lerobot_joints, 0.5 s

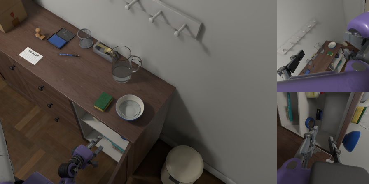R joints 12 19 -28 125 -29 -53 -43, 487 -82 312, 85 7 -52, 52 -4 85, 45. L joints 71 86 59 140 -61 96 31, 299 191 945, 76 -58 -30, -65 -71 -28, 128. Torso joints 408. Camera 162 -506 1733, 43 26 -86, 58 -81 4
{"right_j1.pos": 12.1, "right_j2.pos": 19.4, "right_j3.pos": -28.5, "right_j4.pos": 124.6, "right_j5.pos": -29.1, "right_j6.pos": -52.6, "right_j7.pos": -43.1, "right_grip.pos": 35, "left_j1.pos": 70.8, "left_j2.pos": 85.5, "left_j3.pos": 59.0, "left_j4.pos": 139.8, "left_j5.pos": -60.6, "left_j6.pos": 95.8, "left_j7.pos": 31.3, "left_grip.pos": 100, "t1.pos": 408.4}

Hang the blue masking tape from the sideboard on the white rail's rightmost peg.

{"right_j1.pos": 13.5, "right_j2.pos": 18.7, "right_j3.pos": -27.4, "right_j4.pos": 125.2, "right_j5.pos": -29.9, "right_j6.pos": -51.6, "right_j7.pos": -43.8, "right_grip.pos": 35, "left_j1.pos": 71.1, "left_j2.pos": 86.9, "left_j3.pos": 62.6, "left_j4.pos": 140.0, "left_j5.pos": -59.5, "left_j6.pos": 95.4, "left_j7.pos": 32.0, "left_grip.pos": 100, "t1.pos": 357.0}
